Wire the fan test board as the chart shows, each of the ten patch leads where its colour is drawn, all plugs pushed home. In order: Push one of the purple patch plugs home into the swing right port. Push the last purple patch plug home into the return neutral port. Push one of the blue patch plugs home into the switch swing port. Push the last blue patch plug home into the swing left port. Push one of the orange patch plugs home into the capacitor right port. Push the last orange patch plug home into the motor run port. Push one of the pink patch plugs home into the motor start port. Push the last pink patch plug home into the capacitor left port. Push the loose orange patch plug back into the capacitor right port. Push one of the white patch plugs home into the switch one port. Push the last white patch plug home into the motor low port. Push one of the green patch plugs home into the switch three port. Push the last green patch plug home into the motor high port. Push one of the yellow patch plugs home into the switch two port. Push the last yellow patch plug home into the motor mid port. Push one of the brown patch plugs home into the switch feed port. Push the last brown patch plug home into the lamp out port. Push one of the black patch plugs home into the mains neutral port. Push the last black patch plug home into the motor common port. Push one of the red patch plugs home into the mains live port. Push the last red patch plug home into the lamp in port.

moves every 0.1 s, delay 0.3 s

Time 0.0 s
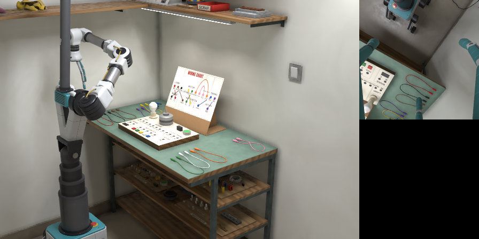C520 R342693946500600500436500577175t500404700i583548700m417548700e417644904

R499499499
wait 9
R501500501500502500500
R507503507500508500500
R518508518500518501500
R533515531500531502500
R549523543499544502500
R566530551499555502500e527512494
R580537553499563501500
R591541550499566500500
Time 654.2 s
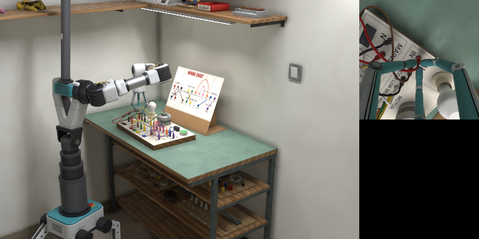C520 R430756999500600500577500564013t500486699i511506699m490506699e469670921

R493449492t500490500i508505500m491505500e496476490
R487450484t500489500i510506500m490506500
R481454474i507504500
R472461463
R466466454
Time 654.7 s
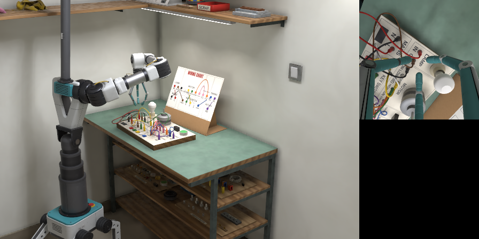C520 R429738998500600500577500564040t500473700i522513700m477513700e468662919

R462471448e501485472
R461474446e500485472
R464477450e499486475
R467480456e499490480
R475484467e499493485
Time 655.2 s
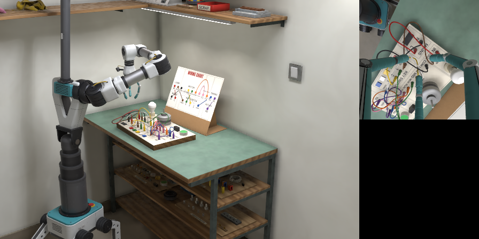C520 R417723981500600501577499564050t500469699i527516700m473516699e468654909

R482489477e500496489
R490493488
hold
hold
hold
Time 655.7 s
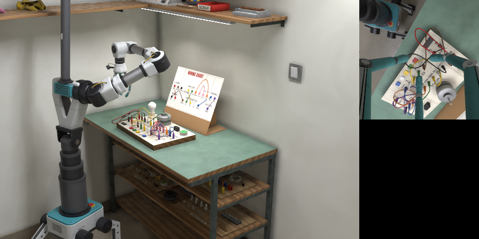C520 R405716965500600501577499564050t500469699i527516700m473516699e467648902

hold
hold
hold
hold
hold
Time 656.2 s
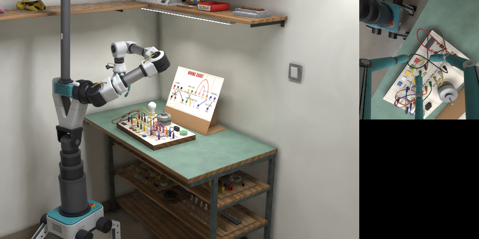C520 R405715964500600500577500564050t500469699i527516700m473516699e467648901

hold
hold
hold
hold
hold
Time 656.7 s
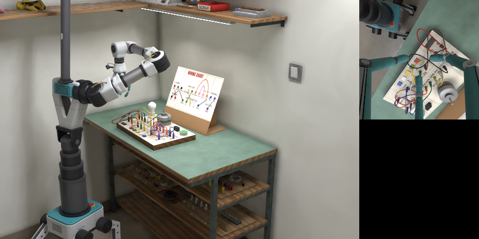C520 R405715964500600500577500564050t500469699i527516700m473516699e467648901

done
